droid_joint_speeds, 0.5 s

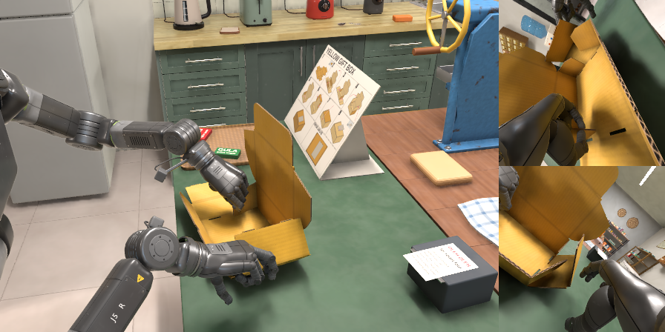R joints 17 32 -33 120 4 -66 35, 477 -162 61, 35 0 -94, 92 17 34, 76, tips 15 1 124, 23 93 125, 6 92 126, -10 40 66, -21 39 60. L joints 37 37 -46 99 47 -52 -29, 526 138 29, 41 12 -91, -42 91 -7, 0, tips 14 -35 107, 20 -48 107, 6 -46 60, -10 -43 56, -22 -42 51. Torso joints 347. Base. Camera 331 -809 688, 20 85 -49, 97 -25 -3

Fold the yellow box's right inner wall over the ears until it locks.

[0.04, -0.53, -0.14, -0.01, -0.53, -0.61, 0.28, 0.21, 0.000, 0.000, 0.000, 0.001, -0.002, -0.001, 0.000, 0.000, 0.000, 0.000, 0.000, 0.000, 0.000, 0.000, 0.000, 0.00, 0.00, 0.00, 0.00, 0.00, 0.00, 0.00, 1.00, 0.000, 0.000, 0.000, 0.000, 0.000, 0.000, 0.000, 0.000, 0.000, 0.000, 0.000, 0.000, 0.000, 0.000, 0.000, 0.000, 0.000, 0.000, 0.000]
